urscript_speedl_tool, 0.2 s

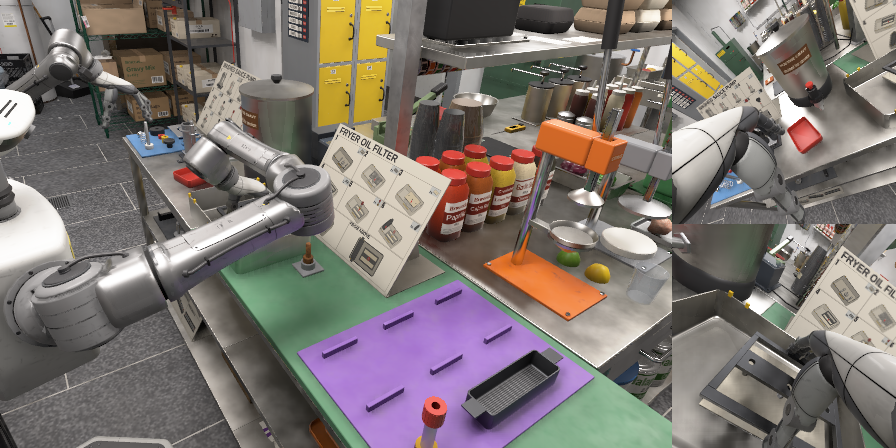R -199 614 1051, -1 100 7, 83 -3 56, 104, tips 8 -16 129, 25 121 130, 7 120 132, -12 120 128. L -581 444 1287, 0 100 0, -72 0 -69, 104, tips 9 10 133, 25 -112 135, 7 -113 135, -11 -113 131. Base. Camera 676, 2 51 86, 100 -4 0

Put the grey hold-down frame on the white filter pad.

speedl(in_tool([-0.006, -0.003, 0.061, 0.01, -0.02, 0.02]), a=5) # right
rq_move(0) # right
set_thumb([0.000, 0.000, 0.000]) # right
set_index([0.000, 0.000, 0.000]) # right
set_middle([0.000, 0.000, 0.000]) # right
set_ring([0.000, 0.000, 0.000]) # right
speedl(in_tool([0.000, 0.000, 0.000, 0.00, 0.00, 0.00]), a=5) # left
rq_move(0) # left
set_thumb([0.000, 0.000, 0.000]) # left
set_index([0.000, 0.000, 0.000]) # left
set_middle([0.000, 0.000, 0.000]) # left
set_ring([0.000, 0.000, 0.000]) # left
set_base([0.000, 0.000, 0.00])
